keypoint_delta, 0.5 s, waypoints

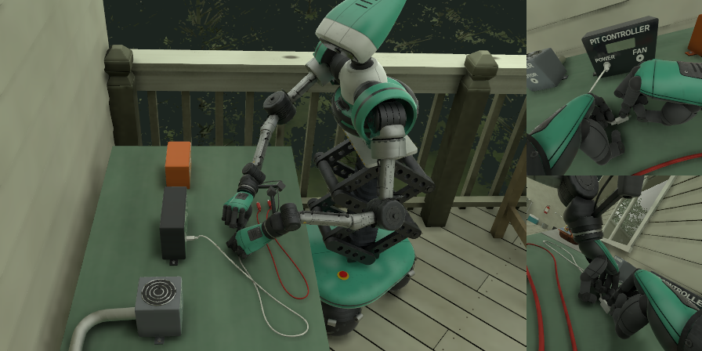R -21 1189 1241, -12 77 -62, -32 -62 -71, 0, tips 21 44 80, 17 47 124, 6 44 75, -10 40 66, -22 38 60. L -6 1216 1218, -15 92 36, 94 2 34, 10, tips 18 -29 106, 18 -64 107, 7 -44 74, -10 -40 66, -22 -39 60. Base. Camera 1933, 3 61 79, 100 -5 0

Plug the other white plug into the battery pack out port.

R499501498t500500500i500501500m500500500r500500500l500500501 L500500500504501501496501498t499501500i500500500m500500500r500500500l500500500 B500500500
